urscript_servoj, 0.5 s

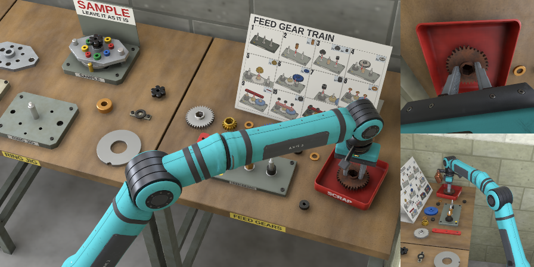R joints 52 30 65 0 85 -52, 614 -697 38, 0 0 -100, -1 100 0, 31. Camera -524 -809 1565, 57 29 -77, 36 -93 -8
servoj([0.9000, 0.5217, 1.1416, 0.0003, 1.4779, -0.9126])
rq_move(182)

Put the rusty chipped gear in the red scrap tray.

servoj([0.9001, 0.5218, 1.1557, 0.0004, 1.4647, -0.9129])
rq_move(152)
